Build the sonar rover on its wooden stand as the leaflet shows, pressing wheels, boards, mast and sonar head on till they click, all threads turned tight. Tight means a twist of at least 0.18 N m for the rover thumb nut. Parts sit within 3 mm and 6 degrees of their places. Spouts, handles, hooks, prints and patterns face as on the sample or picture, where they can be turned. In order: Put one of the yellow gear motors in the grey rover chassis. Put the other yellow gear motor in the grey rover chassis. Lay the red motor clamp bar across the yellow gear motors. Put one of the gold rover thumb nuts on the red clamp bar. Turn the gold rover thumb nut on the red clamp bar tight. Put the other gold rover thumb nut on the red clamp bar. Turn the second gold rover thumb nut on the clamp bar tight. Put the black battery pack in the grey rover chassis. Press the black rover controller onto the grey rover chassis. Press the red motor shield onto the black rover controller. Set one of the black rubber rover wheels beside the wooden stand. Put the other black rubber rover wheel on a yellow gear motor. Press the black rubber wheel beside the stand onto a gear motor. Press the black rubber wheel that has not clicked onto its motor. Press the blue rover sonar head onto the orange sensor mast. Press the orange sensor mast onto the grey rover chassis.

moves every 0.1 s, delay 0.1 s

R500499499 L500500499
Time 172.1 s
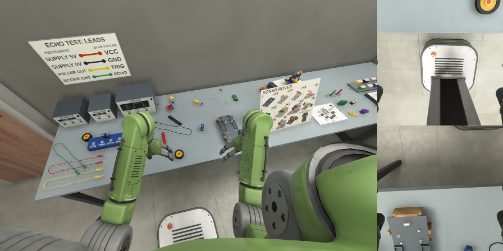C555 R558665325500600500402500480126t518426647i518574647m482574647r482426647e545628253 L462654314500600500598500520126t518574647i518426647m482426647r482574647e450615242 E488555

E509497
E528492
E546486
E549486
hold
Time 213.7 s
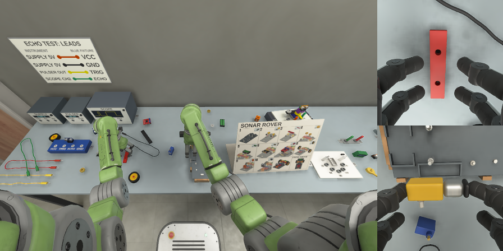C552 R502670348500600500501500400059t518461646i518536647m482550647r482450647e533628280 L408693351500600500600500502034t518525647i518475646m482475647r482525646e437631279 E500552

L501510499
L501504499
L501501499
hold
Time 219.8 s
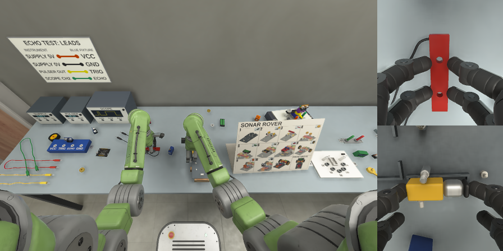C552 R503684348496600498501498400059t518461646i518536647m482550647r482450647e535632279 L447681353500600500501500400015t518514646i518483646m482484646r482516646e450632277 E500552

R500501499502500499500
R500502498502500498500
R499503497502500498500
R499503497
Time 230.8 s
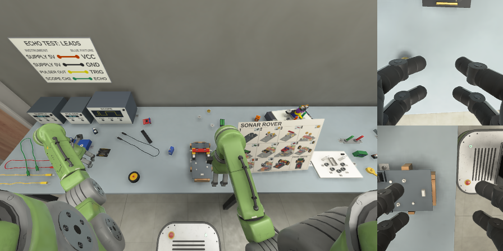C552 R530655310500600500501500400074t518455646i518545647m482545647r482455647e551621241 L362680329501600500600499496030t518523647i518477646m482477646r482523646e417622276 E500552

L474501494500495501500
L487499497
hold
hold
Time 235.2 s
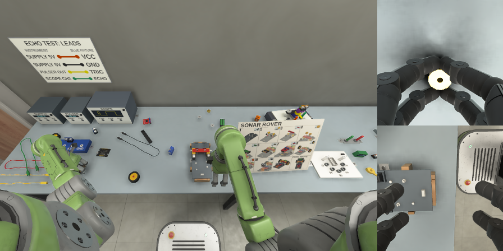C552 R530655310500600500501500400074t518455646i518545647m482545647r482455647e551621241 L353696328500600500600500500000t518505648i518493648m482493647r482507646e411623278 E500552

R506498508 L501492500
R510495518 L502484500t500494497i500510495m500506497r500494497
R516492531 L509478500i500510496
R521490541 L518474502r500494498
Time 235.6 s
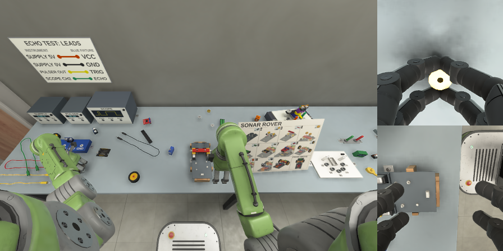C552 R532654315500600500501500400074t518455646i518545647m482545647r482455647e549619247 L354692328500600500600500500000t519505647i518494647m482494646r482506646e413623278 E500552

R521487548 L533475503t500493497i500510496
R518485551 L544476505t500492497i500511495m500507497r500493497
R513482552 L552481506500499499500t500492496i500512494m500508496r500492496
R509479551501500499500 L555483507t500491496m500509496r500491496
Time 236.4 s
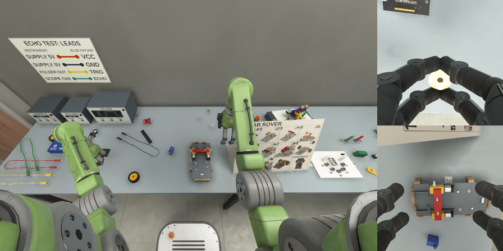C552 R544638354500600499501499400074t518455646i518545647m482545647r482455647e548601284 L390677333499600500600501501000t519505647i518494647m482494646r482506646e435624269 E500552

R522471519 L557490507
R517479512 L558490507
R509489505 L557491508
L557492508
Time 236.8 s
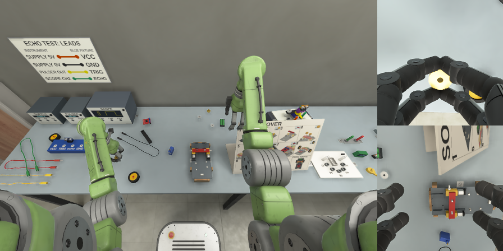C552 R551628361500600499501499400074t518455646i518545647m482545647r482455647e550593290 L413673337499600501600501502000t519505647i518494647m482494646r482506646e442622265 E500552

L556493507500499499500
L557492507
L557493507
L557493507
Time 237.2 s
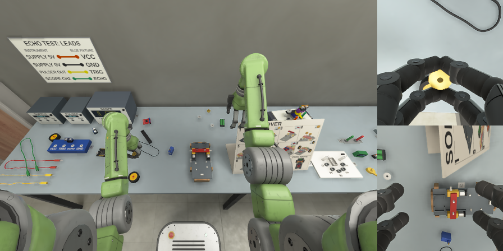C552 R552628362500600500501500400074t518455646i518545647m482545647r482455647e550593290 L436670340499600501600501503000t519505647i518494647m482494646r482506646e448619264 E500552

L557494507500499499500
L556494508
L556495508
L556495508
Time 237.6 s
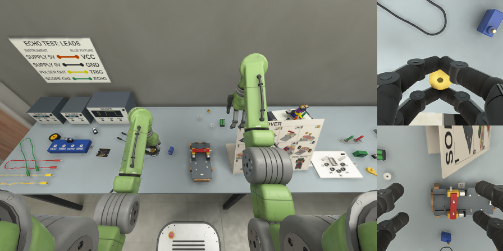C552 R552628362500600500501500400074t518455646i518545647m482545647r482455647e550593290 L459668344499600500600501503000t519505647i518494647m482494646r482506646e453616268 E500552

L556495507
L556496507
L556497507500499499500
L556498507
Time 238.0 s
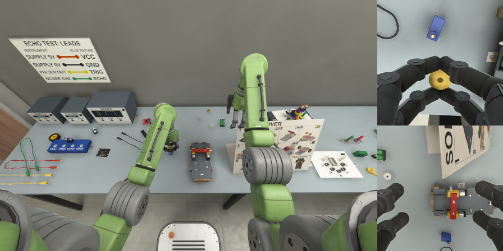C552 R552628362500600500501500400074t518455646i518545647m482545647r482455647e550593290 L482666347499600500600501504000t519505647i518494647m482494646r482506646e461612274 E500552

L554500507
L551503507
L544508505
L534511504
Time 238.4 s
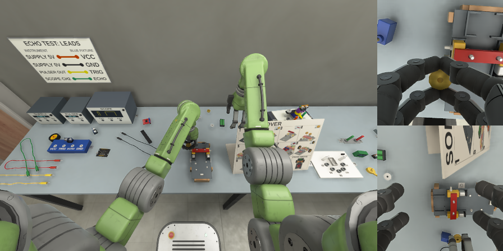C552 R552628362500600500501500400074t518455646i518545647m482545647r482455647e550593289 L504667350499600500600501504000t519505647i518494647m482494646r482506646e470609282 E500552

L520514502
R499499498 L508515501501499499500
L501514499
L499511499
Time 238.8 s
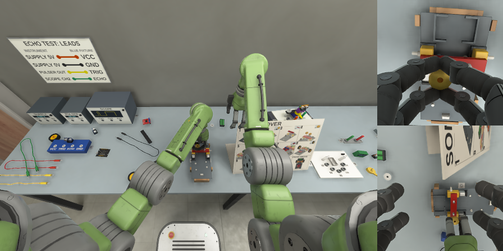C552 R552628361500600500501500400074t518455646i518545647m482545647r482455647e550593289 L512673351500600500600500505000t519505647i518494647m482494646r482506646e473610284 E500552

hold
hold
hold
L499500499
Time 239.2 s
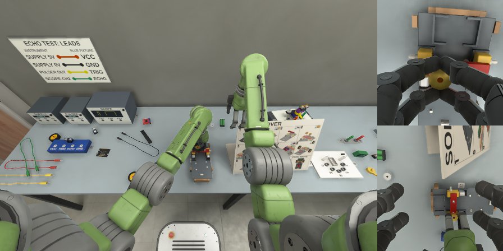C552 R552628361500600500501500400074t518455646i518545647m482545647r482455647e550593289 L512675351500600500600500505000t519505647i518494647m482494646r482506646e473611284 E500552

hold
L497502499
L496503499499500501500
L497503499
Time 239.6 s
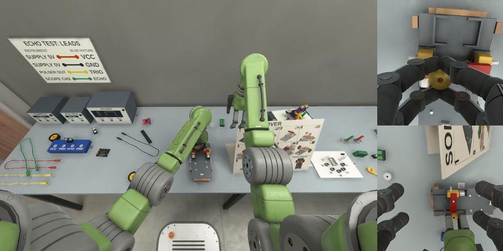C552 R552628361500600500501500400074t518455646i518545647m482545647r482455647e550593289 L511676351500600500600500505000t519505647i518494647m482494646r482506646e473611284 E500552

hold
hold
hold
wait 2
L498499498
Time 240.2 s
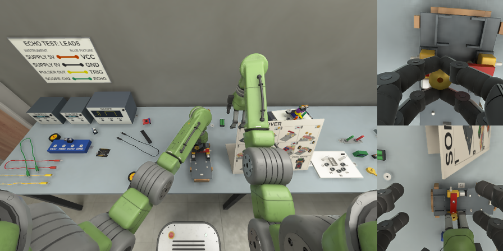C552 R552628361500600500501500400074t518455646i518545647m482545647r482455647e550593289 L511677351499600499600501505000t519505647i518494647m482494646r482506646e473611284 E500552

hold
hold
hold
L499500499
L499501499500499499500
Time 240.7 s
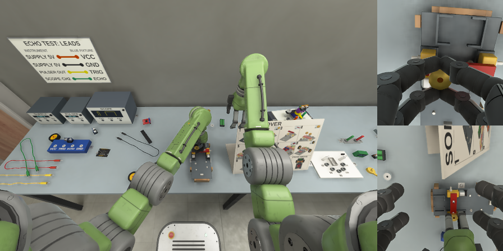C552 R552628361500600500501500400074t518455646i518545647m482545647r482455647e550593289 L511677351499600499600501505000t519505647i518494647m482494646r482506646e473611284 E500552

L499502499
L500503499
L499504499
L499503499
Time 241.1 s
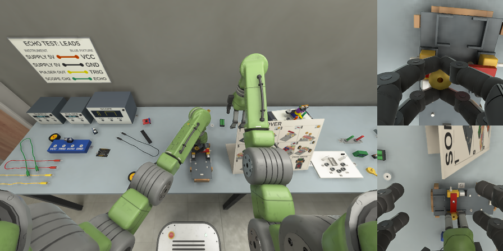C552 R552628361500600500501500400074t518455646i518545647m482545647r482455647e550593289 L511678351500600499600500506000t519505647i518494647m482494646r482506646e473612284 E500552

L499502499
hold
Lt500492496i500511495m500504498r500495498
Lt500493497r500496499
Lt500494497i500509496m500503499r500497499
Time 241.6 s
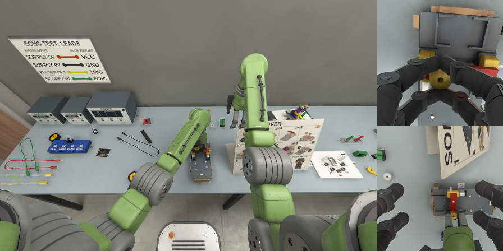C552 R552628362500600500501500400074t518455646i518545647m482545647r482455647e550593290 L511679351500600499600500506000t519505647i518494647m482497645r482504645e473612284 E500552

Li500510496
Lt500490495i500515493m500508496r500491496
L500498500t500485493i500521489m500514493r500485492
L500498500501508500500t500485492i500522488m500515491r500485491
L500498500501521500500
L499498500500536500500
L500498500500549500500t499487493m500515492
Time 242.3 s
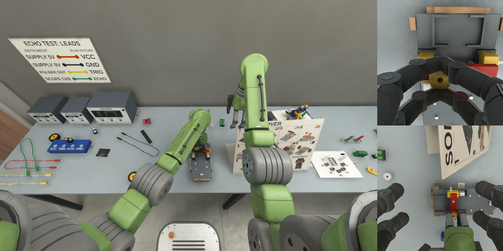C552 R552628362500600500501500400074t518455646i518545647m482545647r482455647e550593290 L511679351500600500600500493000t519503646i518496646m482497644r482504645e473612284 E500552

L500498500500557499500
L500498500500559499500t499486493m500514493r500483491
L499498500500559500500
L499498499501559500500
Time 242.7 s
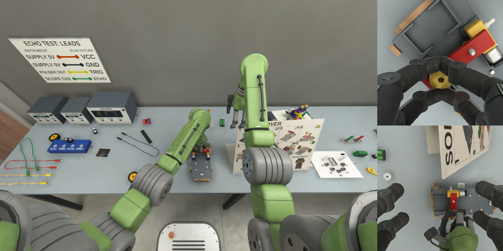C552 R552628361500600500501500400074t518455646i518545647m482545647r482455647e550593289 L511679352500600500561500421000t519503646i518496646m482498644r482506646e473615284 E500552

L500498499500559499500t500487493
L499499499500559500500
L499499499500559500500t500486493
L499499499500559500500
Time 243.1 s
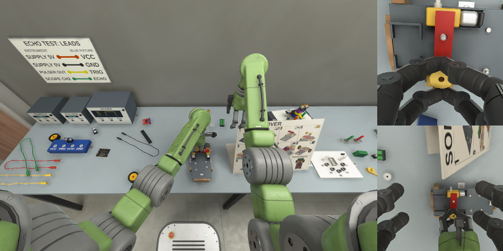C552 R552628361500600500501500400074t518455646i518545647m482545647r482455647e550593289 L511679352500600500482500402000t519503646i518496646m482498644r482507646e473618284 E500552

L499499499500559500500
L499499499500559500500
L499499499500559500500t499486493
L499499499500559500500
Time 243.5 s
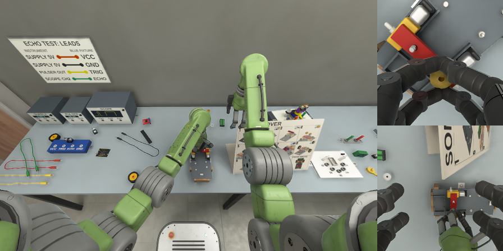C552 R552628361500600500501500400074t518455646i518545647m482545647r482455647e550593289 L511678352500600500415500448000t519502646i518495647m482498644r482508647e473620284 E500552

L499499499500559500500
L498499499500559500500
L498500500500559500500
L499499500500559500500
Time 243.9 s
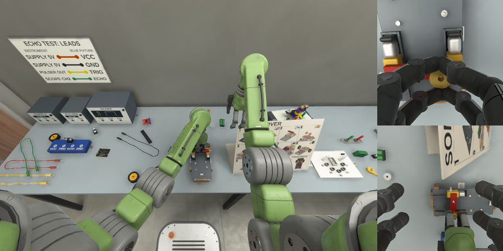C552 R552628362500600500501500400074t518455646i518545647m482545647r482455647e550593290 L511678351500600500404500528000t519502646i518494647m482497644r482508647e473622284 E500552

L499499500500559500500
L499500500500559500500
L499499500500559500500
L500499499500559500500
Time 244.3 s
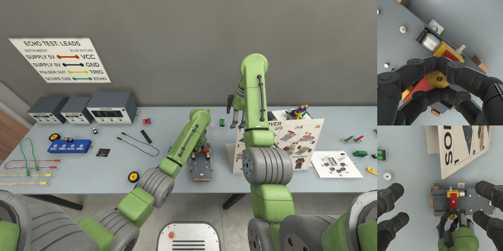C552 R552628362500600500501500400074t518455646i518545647m482545647r482455647e550593290 L511679352500600500457500590000t519501646i518493648m482499644r482506646e473624285 E500552

L500500499500559499500
L499500499500559499500
L499499499500559500500
L499499499501558500500
